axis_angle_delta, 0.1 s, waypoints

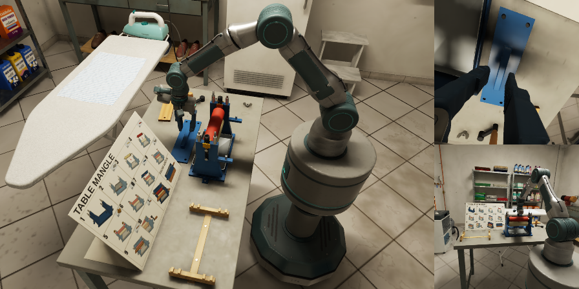R 626 41 78, 0 0 -100, 100 0 0, 33. Base. Camera 320 943 919, 12 -70 -71, -98 -19 2

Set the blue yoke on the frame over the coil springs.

position: 0.0 0.0 -2.4; rotation: -0.03 -0.40 0.92 1.3
base: 0.0 0.0 0.0
